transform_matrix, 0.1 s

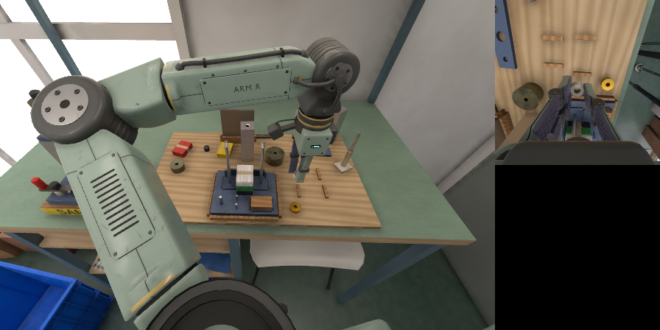R 510 -242 82, 1 -1 -100, -96 27 -1, 19. Base. Head -17 47. Camera 232 -24 456, 65 -20 -73, -30 -95 0
matrix: -0.272 -0.962 0.014 0.510 -0.962 0.272 -0.006 -0.242 0.002 -0.015 -1.000 0.082; gripper: 0.019
base: 0.000 0.000 0.000
head: -0.303 0.816

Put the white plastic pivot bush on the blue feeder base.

matrix: -0.315 -0.949 -0.003 0.484 -0.949 0.315 -0.001 -0.193 0.002 0.002 -1.000 0.095; gripper: 0.001
